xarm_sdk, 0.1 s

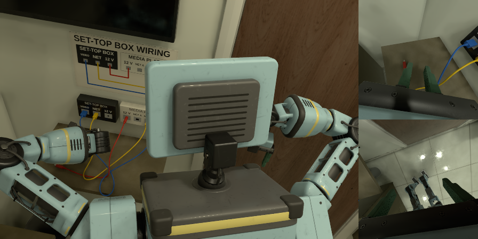R 311 -206 244, 1 0 -100, -42 -91 0, 110. L 527 385 128, 57 50 -65, 65 -76 0, 27. Base. Camera -306 238 1010, 72 -22 -66, -19 -98 11
right.set_servo_cartesian([310.9, -206.4, 243.6, -179.8, -0.4, -24.9])
right.set_gripper_position(850)
left.set_servo_cartesian([527.1, 384.5, 128.5, -179.7, -49.2, 40.7])
left.set_gripper_position(209)
base.move(0.0, 0.0, 0.0)

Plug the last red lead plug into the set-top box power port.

right.set_servo_cartesian([311.0, -206.6, 243.2, -179.8, -0.3, -24.9])
left.set_servo_cartesian([516.1, 405.4, 90.5, -179.7, -49.2, 50.7])
